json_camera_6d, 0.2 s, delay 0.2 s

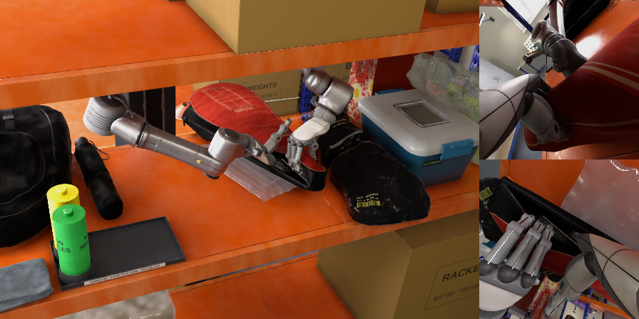R 153 -60 1771, 79 -51 33, 18 71 68, 104, tips 9 -10 133, 29 155 104, 4 165 110, -19 157 105. L 173 19 1728, -2 91 41, 83 -22 52, 30, tips 12 -12 135, 24 -64 136, 7 -53 137, -11 -65 132. Base. Camera 1064, 5 -83 -55
{"right": {"position": [0.153, -0.060, 1.771], "rotation": [0.584, 0.477, -0.656, 0.179, 0.713, 0.678], "gripper": 0.104, "thumb": [0.009, -0.010, 0.133], "index": [0.029, 0.155, 0.104], "middle": [0.004, 0.165, 0.110], "ring": [-0.019, 0.157, 0.105]}, "left": {"position": [0.173, 0.019, 1.728], "rotation": [-0.561, -0.343, 0.753, 0.827, -0.216, 0.518], "gripper": 0.030, "thumb": [0.012, -0.012, 0.135], "index": [0.024, -0.064, 0.136], "middle": [0.007, -0.053, 0.137], "ring": [-0.011, -0.065, 0.132]}, "base": [0.000, 0.000, 0.000]}

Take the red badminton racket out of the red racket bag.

{"right": {"position": [0.151, -0.057, 1.772], "rotation": [0.583, 0.476, -0.659, 0.198, 0.703, 0.683], "gripper": 0.104, "thumb": [0.008, -0.010, 0.133], "index": [0.029, 0.155, 0.105], "middle": [0.004, 0.165, 0.110], "ring": [-0.020, 0.157, 0.105]}, "left": {"position": [0.173, 0.015, 1.725], "rotation": [-0.558, -0.338, 0.758, 0.829, -0.198, 0.522], "gripper": 0.000, "thumb": [0.016, -0.043, 0.130], "index": [0.023, -0.053, 0.132], "middle": [0.006, -0.045, 0.132], "ring": [-0.011, -0.060, 0.131]}, "base": [0.000, 0.000, 0.000]}
